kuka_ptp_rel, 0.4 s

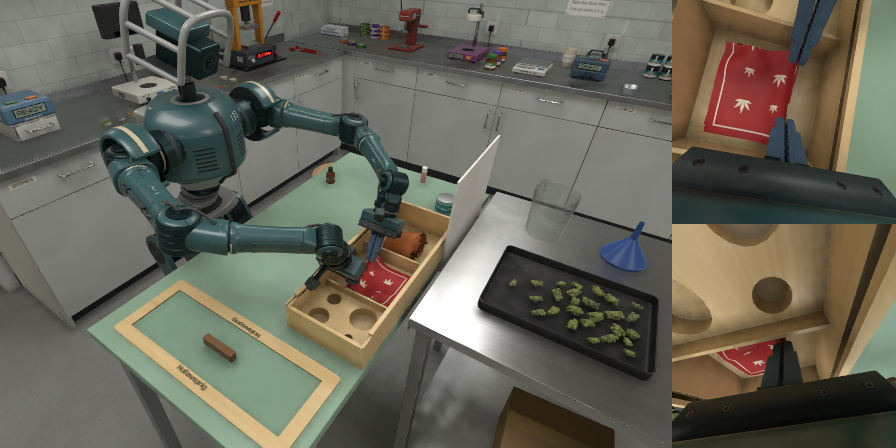R joints 87 20 -98 63 -67 63 -53, 576 -30 48, 0 46 -89, -100 0 0, 2. L joints 82 26 -89 66 -73 68 -55, 576 75 50, 0 -46 -89, -100 -1 0, 2. Torso joints 405. Base. Camera 962 -658 763, -46 66 -59, 82 57 0

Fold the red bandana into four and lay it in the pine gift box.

R: PTP_REL {A1 0.11, A2 0.29, A3 0.01, A4 0.36, A5 -0.01, A6 0.04, A7 0.09}
R: GRIP(5.0)
L: GRIP(5.6)
